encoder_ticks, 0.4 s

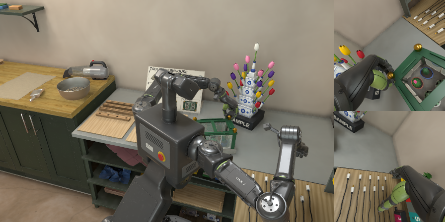R joints 90 105 -62 127 -88 78 -156, 333 -419 254, 0 0 -100, 100 0 0, 96, tips 15 -12 123, 21 106 124, 4 106 125, -13 107 122, -28 104 102. L joints 99 32 -96 91 94 -52 5, 537 35 166, 0 0 -100, -58 81 0, 17, tips 16 -31 125, 24 -63 125, 6 -63 125, -10 -41 60, -22 -40 54. Torso joints 367. Base. Camera -652 -739 1065, 57 63 -53, 74 -67 -1
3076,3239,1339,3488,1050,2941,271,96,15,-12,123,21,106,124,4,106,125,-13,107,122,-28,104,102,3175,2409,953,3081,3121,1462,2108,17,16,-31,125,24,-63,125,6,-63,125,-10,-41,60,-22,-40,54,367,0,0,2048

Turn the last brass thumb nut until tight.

3082,3238,1335,3487,1050,2943,270,96,15,-12,123,21,106,124,4,106,125,-13,107,122,-28,104,102,3042,2305,1169,2808,3328,1168,1431,2,14,-36,123,24,-61,125,6,-60,124,-10,-41,59,-21,-40,55,366,0,0,2048
